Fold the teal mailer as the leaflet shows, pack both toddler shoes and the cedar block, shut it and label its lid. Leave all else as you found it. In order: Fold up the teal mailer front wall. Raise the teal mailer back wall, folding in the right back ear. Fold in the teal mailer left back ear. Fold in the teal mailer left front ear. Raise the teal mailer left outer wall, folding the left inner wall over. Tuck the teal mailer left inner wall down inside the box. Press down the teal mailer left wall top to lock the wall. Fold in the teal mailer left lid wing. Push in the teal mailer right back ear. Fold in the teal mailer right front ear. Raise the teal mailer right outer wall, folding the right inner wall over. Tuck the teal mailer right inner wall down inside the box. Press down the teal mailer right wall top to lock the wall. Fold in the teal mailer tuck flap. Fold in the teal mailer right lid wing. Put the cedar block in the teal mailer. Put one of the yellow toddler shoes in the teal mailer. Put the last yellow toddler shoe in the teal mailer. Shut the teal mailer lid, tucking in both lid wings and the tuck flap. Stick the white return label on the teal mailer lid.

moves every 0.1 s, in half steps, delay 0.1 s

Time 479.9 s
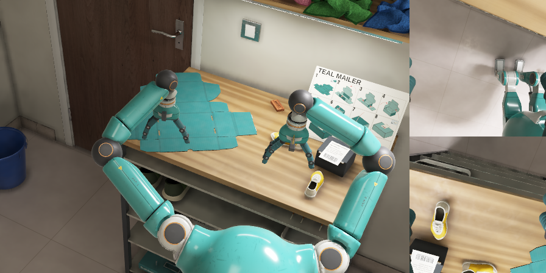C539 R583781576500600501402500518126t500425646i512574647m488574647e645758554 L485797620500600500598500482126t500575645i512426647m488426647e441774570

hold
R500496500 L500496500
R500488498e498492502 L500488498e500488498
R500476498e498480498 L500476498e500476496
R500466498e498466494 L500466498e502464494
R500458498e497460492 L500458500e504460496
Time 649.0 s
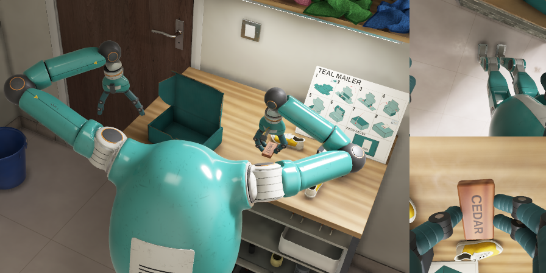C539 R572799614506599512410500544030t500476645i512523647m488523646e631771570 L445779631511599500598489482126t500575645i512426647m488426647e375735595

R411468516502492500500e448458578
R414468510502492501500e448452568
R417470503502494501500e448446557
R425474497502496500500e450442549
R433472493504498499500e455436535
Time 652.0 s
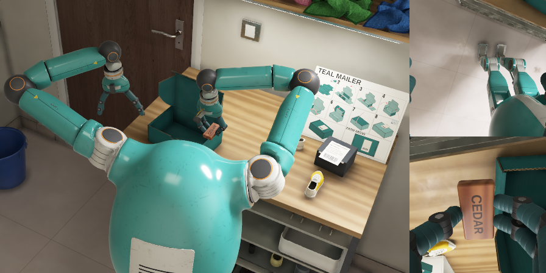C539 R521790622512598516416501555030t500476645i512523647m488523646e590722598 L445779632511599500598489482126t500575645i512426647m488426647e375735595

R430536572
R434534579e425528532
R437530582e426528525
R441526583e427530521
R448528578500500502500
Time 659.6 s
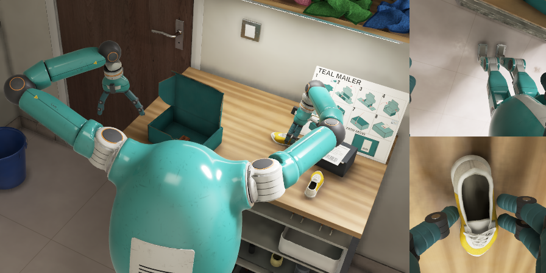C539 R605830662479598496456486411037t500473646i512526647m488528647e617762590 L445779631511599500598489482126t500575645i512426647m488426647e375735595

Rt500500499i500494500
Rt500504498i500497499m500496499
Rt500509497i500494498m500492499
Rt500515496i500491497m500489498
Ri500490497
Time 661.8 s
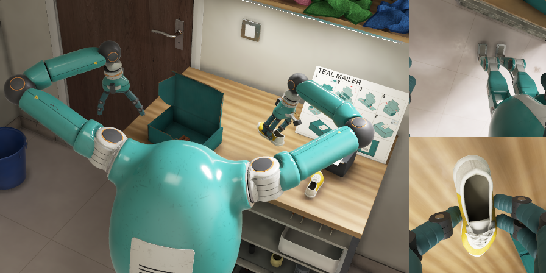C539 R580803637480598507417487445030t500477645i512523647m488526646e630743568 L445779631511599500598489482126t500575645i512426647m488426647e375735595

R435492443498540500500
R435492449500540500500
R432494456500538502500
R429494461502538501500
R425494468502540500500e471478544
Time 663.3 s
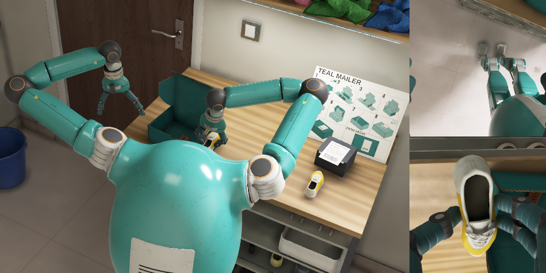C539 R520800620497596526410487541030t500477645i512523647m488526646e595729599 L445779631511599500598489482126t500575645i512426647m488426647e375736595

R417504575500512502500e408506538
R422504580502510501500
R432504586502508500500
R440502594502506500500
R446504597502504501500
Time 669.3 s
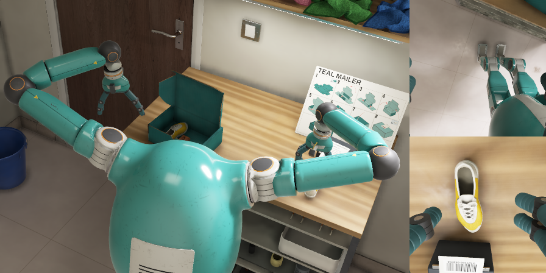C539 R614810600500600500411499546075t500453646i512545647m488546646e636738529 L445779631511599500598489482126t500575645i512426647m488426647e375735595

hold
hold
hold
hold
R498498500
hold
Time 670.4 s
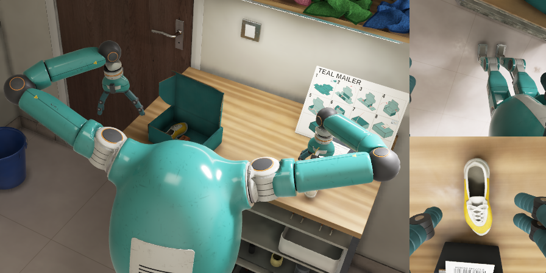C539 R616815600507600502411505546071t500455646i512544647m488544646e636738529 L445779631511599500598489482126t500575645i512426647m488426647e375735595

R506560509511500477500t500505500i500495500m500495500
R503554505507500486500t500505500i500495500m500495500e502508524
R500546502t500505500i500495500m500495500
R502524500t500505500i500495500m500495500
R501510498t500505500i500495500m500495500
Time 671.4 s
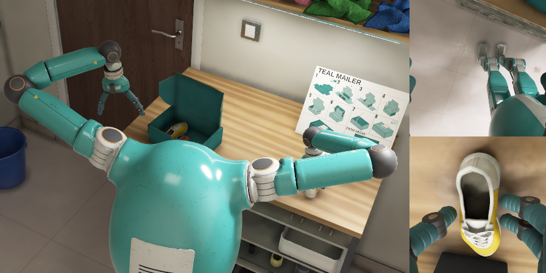C539 R618830601521598509413514546041t500471646i512529647m488529646e637741535 L445779631511599500598489482126t500575645i512426647m488426647e375735595

Rt500506500i500494500m500495500
Rt500506500i500494500m500495500
Rt500503499i500497499m500499500
Rt500508497i500494498m500495499
Rt500513496i500490497m500491498
Rt500513495i500490497m500490497
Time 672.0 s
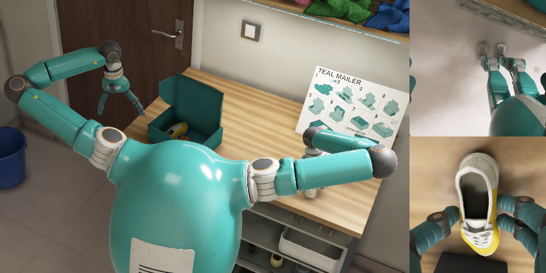C539 R618830601521598509413514546035t500474646i512525647m488527647e637741535 L445779631511599500598489482126t500575645i512426647m488426647e375735595

Rt500514496i500489497m500489497
Ri500488497
hold
R500498500i500489497
R498488500
R496472499
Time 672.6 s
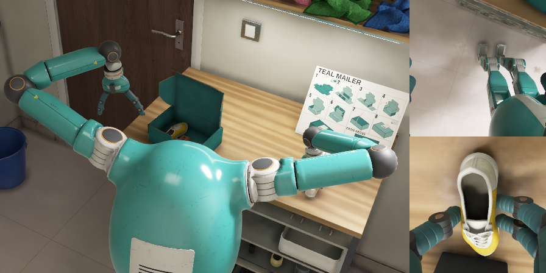C539 R618830601520598508413514546031t500476645i512524647m488525646e637741535 L445779631511599500598489482126t500575645i512426647m488426647e375735595

R482448494
R467430491
R457422490500502500500
R449426493
R438436500
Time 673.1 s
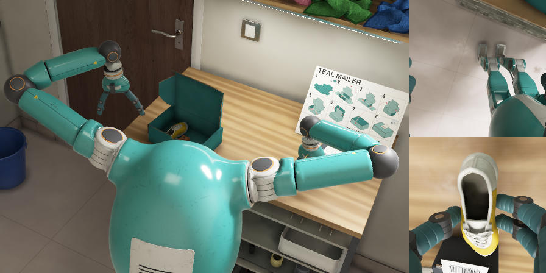C539 R610813599521597509413514547031t500476645i512524647m488525646e636738532 L445779631511599500598489482126t500575645i512426647m488426647e375735595

R428452507500502500500
R414470512
R402482519502502500500e484484598
R395490524502502500500e471482615
R391492525501504498500e458482627
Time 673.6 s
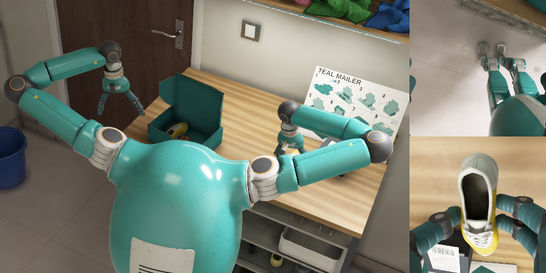C539 R590804602521597509414514549031t500476645i512524647m488525646e634735547 L445779631511599500598489482126t500575645i512426647m488426647e375735595

R387492526e445482628
R387492526502502500500
R388494524502502500500
R388494524502502501500
R389492526502504501500
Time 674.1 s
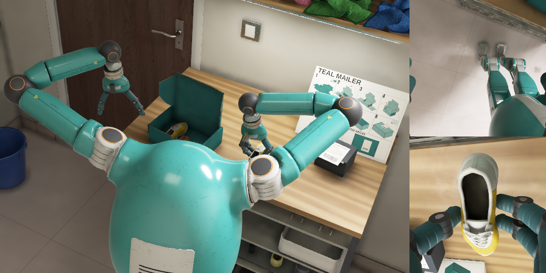C539 R561802608523597510415515551031t500476645i512524647m488525646e618731581 L445779631511599500598489482126t500575645i512426647m488426647e375735595

R389492526502504500500
R392492529504502499500e395486568
R397496534e400490554
R403498543502502500500e404498547
R409502550e409508540
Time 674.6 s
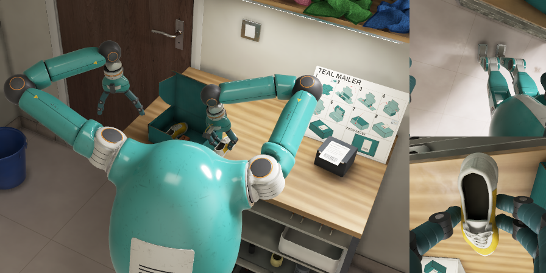C539 R531800616524596511417515553031t500476645i512524647m488525646e591728601 L445779631511599500598489482126t500575645i512426647m488426647e375735595

R415502557e413512532
R420502564502500501500e419512523
R439508572e433518520
R458506584502500501500
R480510591
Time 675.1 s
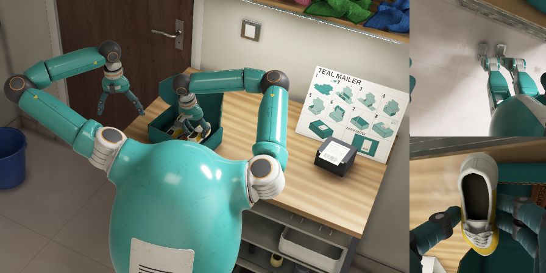C539 R510801631525596511418515555031t500476645i512524647m488525646e568731609 L445779631511599500598489482126t500575645i512426647m488426647e375735595

R496514589
R505536567499500502500
R508558541497500503500
R507568523497500505500e500540510
R507570513495500505500e502538508
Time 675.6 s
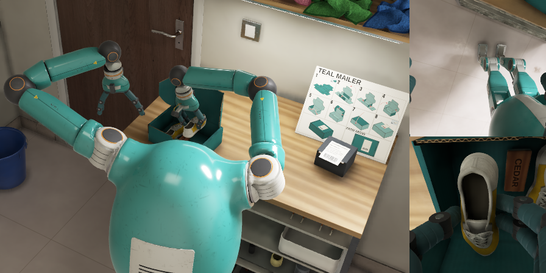C539 R508809651524597510418515555031t500476645i512524647m488525646e561740613 L445779631511599500598489482126t500575645i512426647m488426647e375735595

R505568505
R502560501497500503500
R500552500
R500542500
R500524500
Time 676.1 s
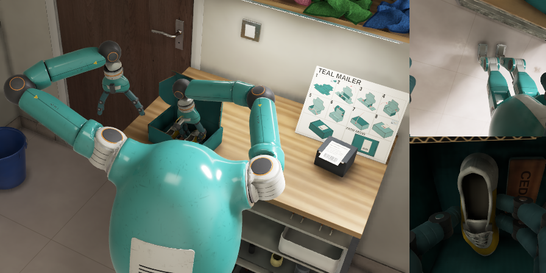C539 R508826652521598506417514554031t500476645i512524647m488525646e561750614 L445779631511599500598489482126t500575645i512426647m488426647e375735595

hold
hold
hold
R500500500e506518501
Re511540502
R502502500e513552501
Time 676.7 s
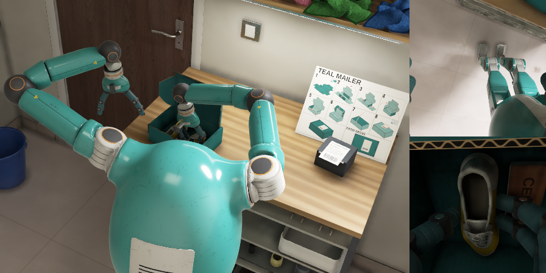C539 R508829652521598506417514554031t500476645i512524647m488525646e561754615 L445779631511599500598489482126t500575645i512426647m488426647e375735595

Re508554500
Re506556499
R500498500t500507498i500494498m500494498e501544498 L500500502498502499500
Rt500501500i500499500m500499500e500516500 L501500504488506493500
R500494502t500499500i500501500m500501500 L500498508481510488500
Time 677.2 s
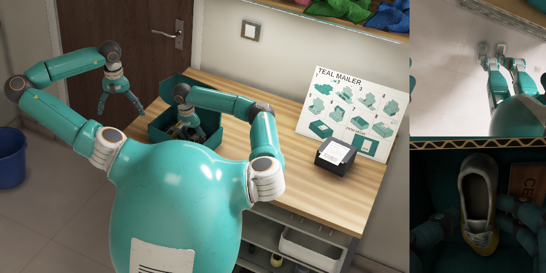C539 R508829652521598506417514554031t500476645i512524646m488525646e564767615 L445779631511599499598489482126t500575645i512426647m488426647e375735595

R500494502t500498500i500503500m500503500 L500500510478512487500
R500482500t500497500i500504500m500504500 L502500508483510488500
R500464498t500494500i500506500m500506500 L501500504490506494500
R498444499501500498500t500485500i500513500m500514500
R490432494507500494500t500481500i500517500m500517500
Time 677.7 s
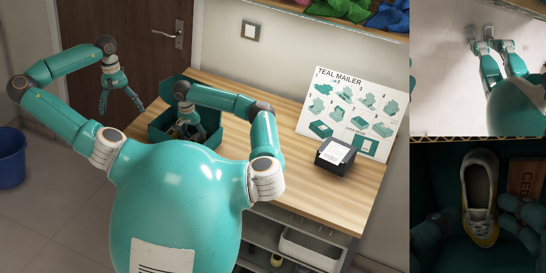C539 R508824652521598506417514554040t500472646i512529647m488530646e564765615 L446779633520596483594476476126t500575645i512426647m488426647e375737598

R487426489512500491500i500514500m500513500
R488426482517500492500
R498434472516498498500
R518448455513494513500
R539460440511492528500
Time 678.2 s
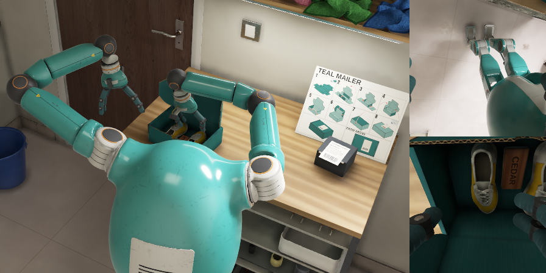C539 R506806649525595518417512555075t500453646i512545647m488545647e563754615 L446779633520596483594476476126t500575645i512426647m488426647e376737598

R550468431508490535500
R554472432508488535500
R557474437508488535500
R563478444506490536500
R569482453506490534500
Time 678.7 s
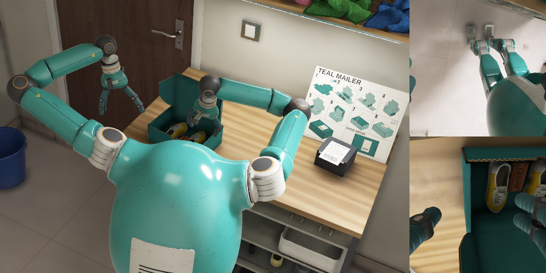C539 R518796632494596528414481547075t500453646i512545647m488546647e595757606 L446779633520596483594476476126t500575645i512426647m488426647e375737598

R578486463506490534500
R582488471506488536500
R585490476508488535500
R585490476508488533500
R583490477508488533500
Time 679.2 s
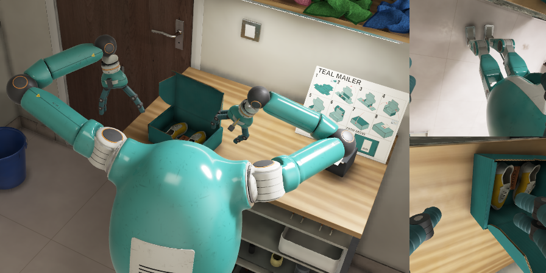C539 R538792623461586532421451536075t500453646i512545647m488546647e627766577 L446779633520596483594476476126t500575645i512426647m488426647e375737598

R581490479508488533500e553512348
R580490481508490533500e532510363
R576492482507490531500
R574490481507488531500
R576490480508488533500
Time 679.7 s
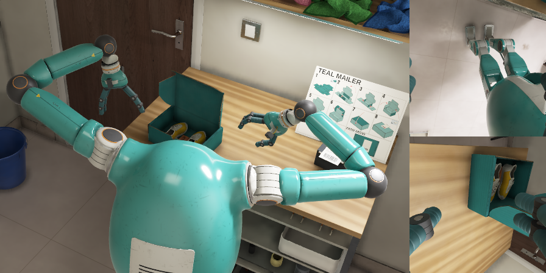C539 R560788617434568533437426524075t500453646i512545647m488546647e640769539 L446779633520596483594476476126t500575645i512426647m488426647e375737598

R582490481508488535500
R586492480508488535500
R577492480508488533500
R546496487505492519500
R516500496
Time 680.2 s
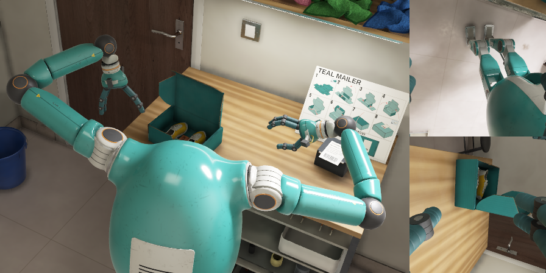C539 R581785612414541530461409513075t500453646i512545647m488546647e637786525 L446779633520597483594476476126t500575645i512426647m488426647e375737598

hold
hold
hold
hold
R500502498
hold
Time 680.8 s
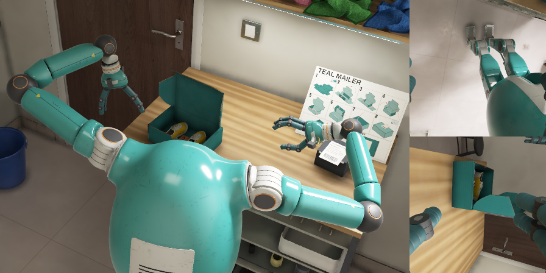C539 R583785612412539529463408512075t500453646i512545647m488546647e637787525 L446779633520597483594476476126t500575645i512426647m488426647e376737598

hold
hold
B500501500
B500504498
B501509495
B501513492
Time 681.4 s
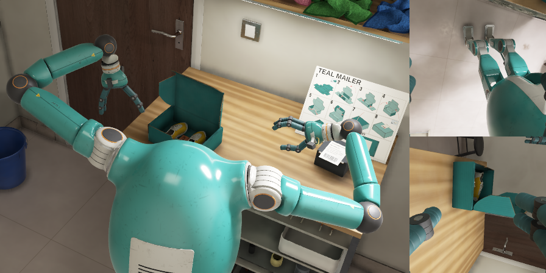C539 R582785611412539529463408512075t500453646i512545647m488546647e636788525 L445779633520597483594477476126t500575645i512426647m488426647e375737598

B501517490
B501521488
B502526486
B502529485
B502531483
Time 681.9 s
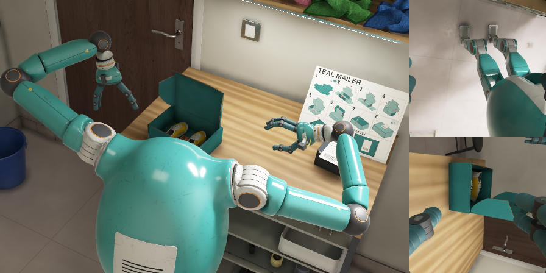C539 R575785611414539533464408514075t500453646i512545647m488546647e626788522 L439779639519597482593477472126t500575645i512426647m488426647e368737606

B502533481
B503535480
B503537479
B503538479
B503538478
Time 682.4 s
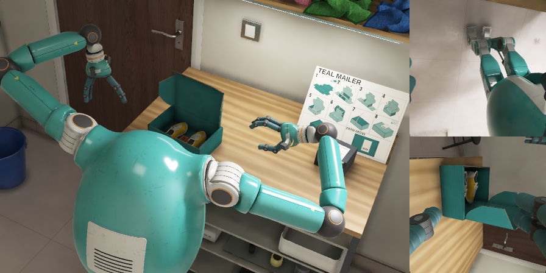C539 R562785611416539539465408516075t500453646i512545647m488546647e607788519 L429779649518597481591476465126t500575645i512426647m488426647e356737621

B503538479
B503537479
B502536480
B502534481
B502532482
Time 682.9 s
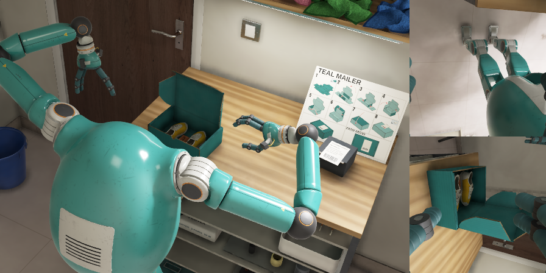C539 R548785612420539545466408519075t500453646i512545647m488546647e586788517 L418779661516597479588476458126t500575645i512426647m488426647e344737639

B502529483
B502526485
B502522487
B501518490
B501515492
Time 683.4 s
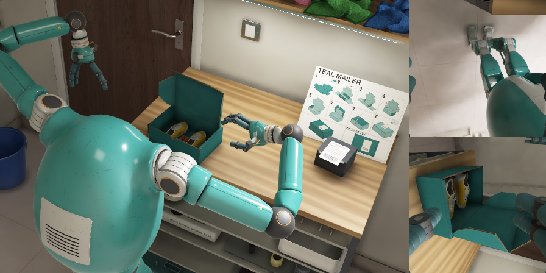C539 R539785614422539550467408521075t500453646i512545647m488546647e570788516 L412779669515596479585476453126t500575645i512426647m488426647e336737652

B501510495
B500505497
hold
hold
hold
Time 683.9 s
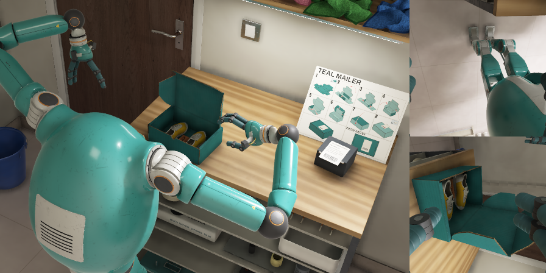C539 R537785614423539551467408521075t500453646i512545647m488546647e565788516 L410779671515597478585476452126t500575645i512426647m488426647e333737656

hold
hold
R514508517t500507500i500493500m500492500 L542484498
R530516534t500512500i500488500m500488500 L585466493
R539522543t500512500i500488500m500488500 L606458495
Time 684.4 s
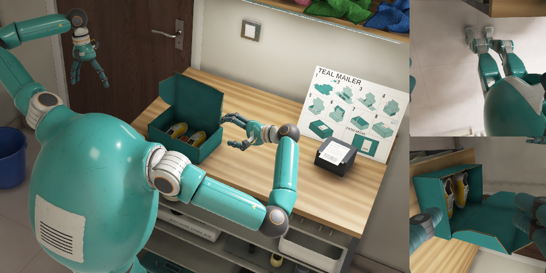C539 R538786616423539551467408521069t500456646i512543647m488542647e566788518 L416776671515597479584476452126t500575645i512426647m488426647e336737659

R537520544t500512500i500488500m500488500 L602460495
R534518541500502500500t500512500i500488500m500488500 L601458493e597486550
R533518539t500512500i500488500m500488500 L598458492e598480538
R535520540t500509500 L599460494e600478530
R536522542t500505499i500496499m500497499 L598464501
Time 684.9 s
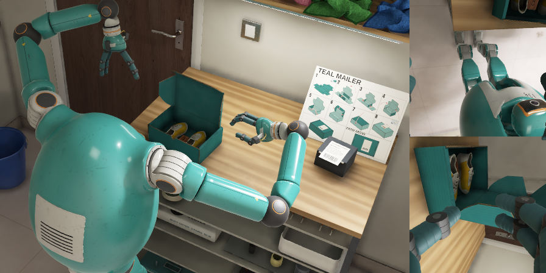C539 R548791628423539551468408521032t500475646i512524647m488524647e568790530 L443765669514597478585477452126t500575645i512426647m488426647e362735674

R535520540501502502500t500503500i500496500m500497500 L594466515
R533516539t500503499i500497499 L587468530
R522516536t500507498i500494499m500494499 L580472547
R512514535t500501500i500499500m500499500 L576478564
R497512531t500504499i500497499m500497499 L569488565
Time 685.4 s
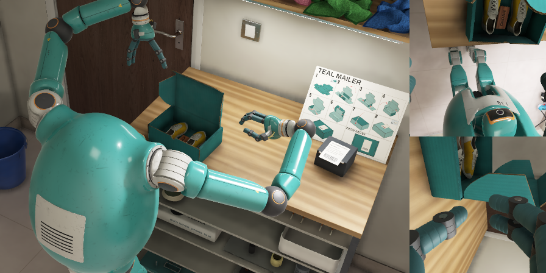C539 R555796638423538551469407521019t500482644i512518646m488519646e569792542 L467757676514596478585476452126t500575645i512426647m488426647e388731678

R485508531t500498502i500500501m500500501 L564496554
R476506527t500502500i500498500m500498500e499502514 L561512533
R473506526t500498501i500501501m500501501 L562528514
R472506524m500500501 L560540502
R473506526m500501500 L558546494
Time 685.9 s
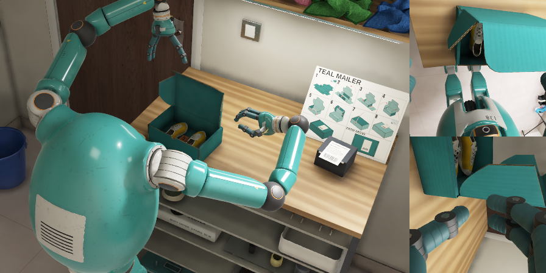C539 R550799646423538551468408521019t500482645i512517646m488518647e568794548 L484759686514596478585476452126t500575645i512426647m488426647e409731675

R473504526m500499500 L556546490
R472504524 L551544488501500497500
R470504512 L529540487494500485500
R472500499 L506536485487500475500
R470498496 L491532484483500468500
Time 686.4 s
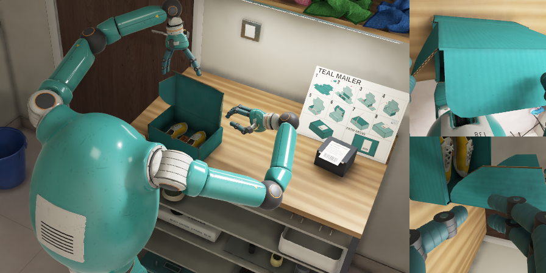C539 R543800651423538551468408521020t500481646i512518647m488518647e567796552 L496771683520595475583470453126t500575645i512426647m488426647e417737675

R470500496 L490532482485500467500
R472502495 L490534481491500466500e419546526
R473506496 L492544477500502466500
R474508498 L491552475506502465500m500503501
R477508499 L492564477510504463500
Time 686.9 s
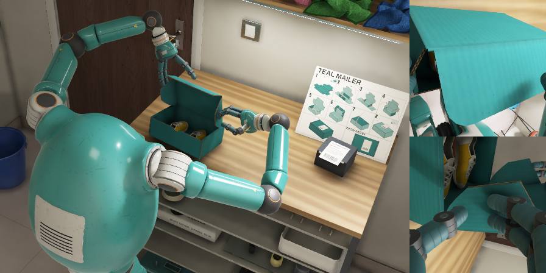C539 R535800649423538551468408521020t500481646i512518647m488518647e566798549 L493775676545584470571446455126t500575645i512426647m488427647e398747682

R480512497 L497578477510506460500
R512502509 L509504509498500501500t500499500i500501500m500499501
R522492511m500501500
hold
L494502497m500503501
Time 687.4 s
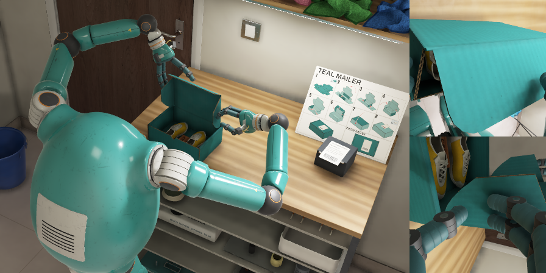C539 R534800650423538551468407521020t500481646i512518647m488518647e566799549 L492776675549583473569444453126t500574645i512427647m488425646e392748683

hold
hold
hold
hold
R495504498 L501514497495504496500
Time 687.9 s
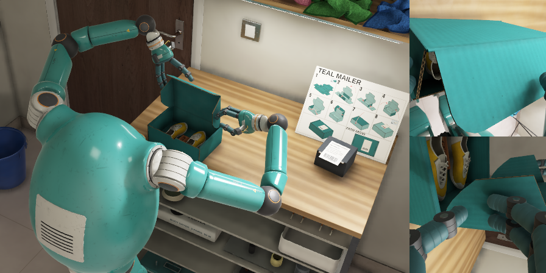C539 R534801649423538551468408521020t500481646i512518647m488518647e566799548 L492776675550582473568443453126t500574645i512427647m488427647e391749683

R491506500 L503530496491506491500m500502500
R487506500 L503536494491504484500
R485504501500498500500 L501532490495502478500
R489504501 L500520491498502483500
hold
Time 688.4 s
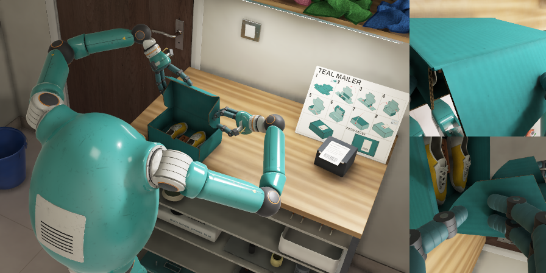C539 R531802649423538551468407521020t500481646i512518647m488517646e565800548 L492783673559574467559433455126t500575645i512425646m488428647e386757683

Li500502501
Lt500499501i500503501m500499500
hold
R498500501 L501504497502500499500i500504501m500499500
R494506497m500502501 L496514488511502492500
R487510493 L489524479519504485500i500504502
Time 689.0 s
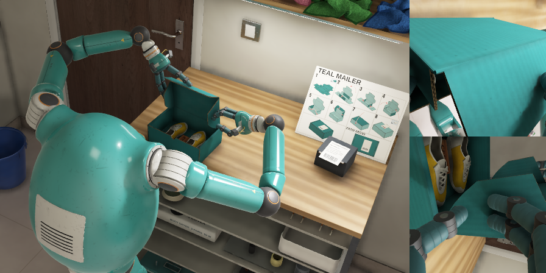C539 R531802649423538551468407521020t500481646i512518647m488517646e565800548 L492783673560573467558432454126t500575645i512425646m488427646e385758683

R485514490 L486530474523504483500i500505502
R489516488 L486530474524506485500
R492520486m500503501 L486534474525508487500t500498501
R492522486 L486534474524508489500i500505502
R491524487 L487534475523508492500
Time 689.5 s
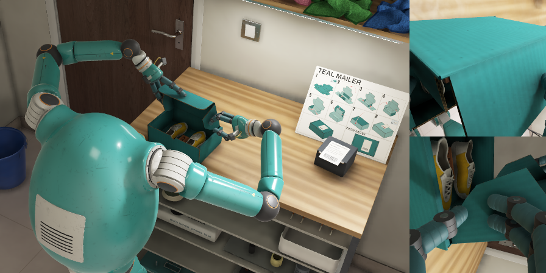C539 R528805646423538551468407521020t500481646i512518647m488518647e564802545 L489790667568570479547436439126t500576645i512426646m488427646e375761682

R492524489 L488534477523510492500t500497501
R494524489 L488536477521512493500
R495524491 L489534479519510494500
R497516495 L495524487512506498500t500497501i500505502
L500510496504504500500
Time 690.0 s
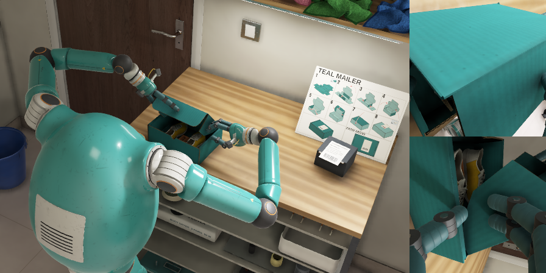C539 R526811643423538551468407521019t500482645i512518647m488518647e563805541 L485798661572569488538447424126t500575645i512426646m488427646e369764681

L502504499
Rt500496501 Lt500497501
hold
R502502499t500495502 L500502500501500502500
R522498490t500494502 L496494497510494510500t500496501e513474502
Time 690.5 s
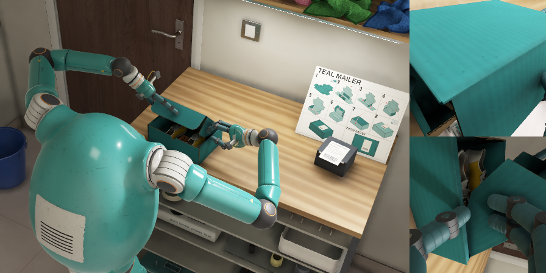C539 R526812643423538551468407521017t500484644i512518647m488518647e562805540 L485799661572569489537449422126t500575645i512426646m488427646e369764681

R543496483 L491486496518488520500i500506502
R551492493495500496500t500498500 L489478497523488522500i500505502
R547494515492498493500t500501500m500499500 L491482500524492519500
R544490551485494485500 L494482510523506513500i500501501
R542492577480492479500t500502500 L499484519522520506500t500498501i500497499
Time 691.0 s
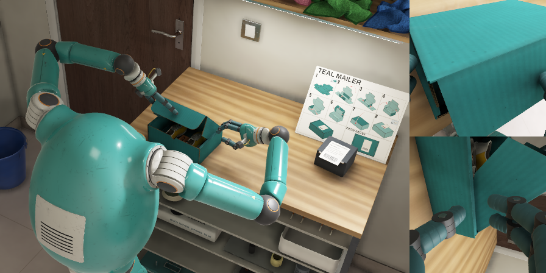C539 R537811643424543548465410524022t500479646i512518647m488519647e564802542 L482795660561579507549470418126t500573646i512431648m488427646e375755682

R541492592479492477500 L503484521522528504500i500496498
R536496592479492477500 L505484518524528503500t500499501
R521500584480494479500 L511482508528522505500i500498499
R502508574482496480500 L516482500531518506500
R473522560488496486500e475474571 L523486492528512505500
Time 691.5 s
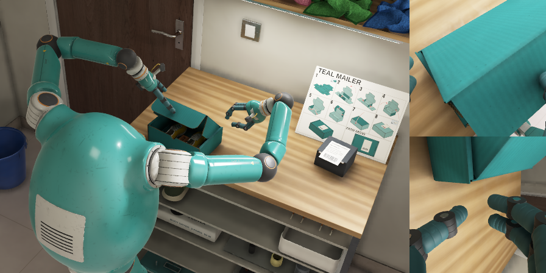C539 R545811666431565532446424537021t500481646i512518647m488518647e564788574 L484790664559580512530492405126t500574646i512427647m488427646e377751682

R447532549493498490500 L526492486520508503500
R433538543493498492500 L534502479507504501500
R431536540494498494500 L538512477496502497500
R437532530495500496500 L531524478491500496500e526514502
R450530516495500496500 L522532486489500492500t500501500
